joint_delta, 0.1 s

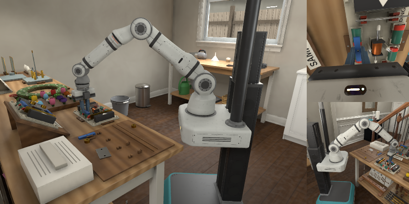R joints -1 45 83 0 52 -134, 685 13 40, 0 0 -100, -70 -71 0, 16. Torso joints 405. Base. Camera 257 1040 459, 5 -94 -33, -100 -6 0

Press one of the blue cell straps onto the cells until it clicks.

R500500499500502500514 B500500500
